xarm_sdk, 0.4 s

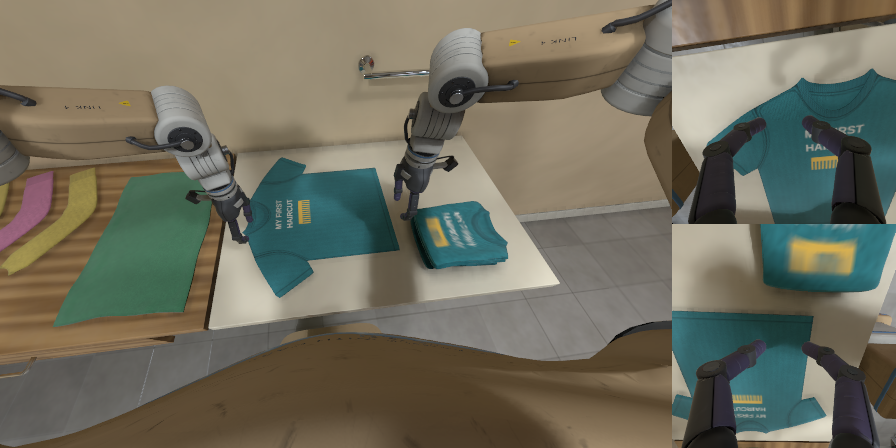R 408 -211 930, -1 0 -100, -100 0 1, 42, tips 0 -29 146, 0 29 147. L 422 186 877, 0 1 -100, 100 -9 0, 42, tips 0 30 146, 0 -29 147. Base. Head -7 57. Camera 90 -8 1379, 53 -7 -84, -12 -99 0
right.set_servo_cartesian([407.8, -211.2, 930.3, 179.6, 0.1, -90.2])
right.set_gripper_position(281)
right.move_thumb(0.0, -29.4, 145.9)
right.move_index(0.0, 28.8, 146.5)
left.set_servo_cartesian([422.4, 186.2, 876.8, -179.7, -0.4, 85.1])
left.set_gripper_position(284)
left.move_thumb(0.0, 29.7, 146.3)
left.move_index(0.0, -29.0, 146.8)
base.move(0.0, 0.0, 0.0)
head.move(-7.0, 57.4)

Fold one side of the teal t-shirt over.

right.set_servo_cartesian([418.3, -203.0, 877.0, 179.8, 0.1, -90.2])
right.set_gripper_position(284)
right.move_thumb(0.0, -29.3, 145.7)
right.move_index(0.0, 29.1, 146.6)
left.set_servo_cartesian([420.4, 178.5, 855.2, -179.8, 0.1, 88.3])
left.set_gripper_position(283)
left.move_thumb(0.0, 29.1, 146.5)
left.move_index(0.0, -28.9, 147.0)
